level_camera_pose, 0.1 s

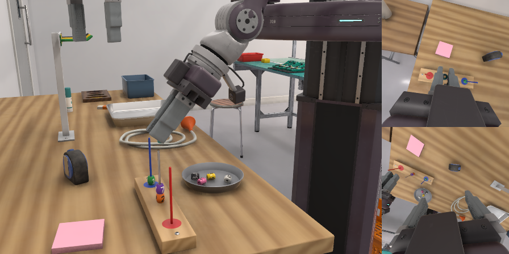R -191 27 765, 0 100 0, -81 0 59, 94. L -56 176 589, -60 77 -19, -31 0 95, 15. Camera 344, 0 28 96, 100 1 0
R452507441500600500419500559094 L486544397440577481469500595015

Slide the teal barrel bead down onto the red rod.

R453507441500600500419500559094 L489545387440577480469500595000
